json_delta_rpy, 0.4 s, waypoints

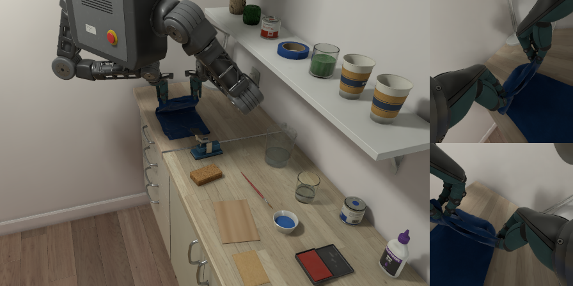R 388 -12 111, -4 1 -100, 60 80 -2, 0, tips 15 37 125, 21 50 126, 4 50 126, -13 47 122. L 271 63 109, 5 -12 -99, -83 -56 2, 7, tips 15 -37 123, 21 -51 125, 4 -66 125, -13 -53 122. Base. Camera -846 -1006 958, 67 47 -57, 60 -80 6

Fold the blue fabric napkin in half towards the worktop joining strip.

{"right": {"position": {"x": -22.0, "y": -38.8, "z": -24.2}, "rotation": {"roll": -0.1, "pitch": 0.1, "yaw": 0.1}, "grip": 0.01, "thumb": {"thumb_x": 0.9, "thumb_y": 15.3, "thumb_z": -4.9}, "index": {"index_x": -1.1, "index_y": -8.9, "index_z": -3.3}, "middle": {"middle_x": 0.4, "middle_y": -3.8, "middle_z": -1.8}, "ring": {"ring_x": 0.0, "ring_y": 0.7, "ring_z": 0.0}}, "left": {"position": {"x": -24.3, "y": -40.5, "z": -23.2}, "rotation": {"roll": -0.2, "pitch": 0.1, "yaw": -1.4}, "grip": 0.00, "thumb": {"thumb_x": 1.1, "thumb_y": -3.5, "thumb_z": -1.0}, "index": {"index_x": -0.5, "index_y": 4.9, "index_z": -1.9}, "middle": {"middle_x": 0.0, "middle_y": -0.1, "middle_z": 0.0}}}
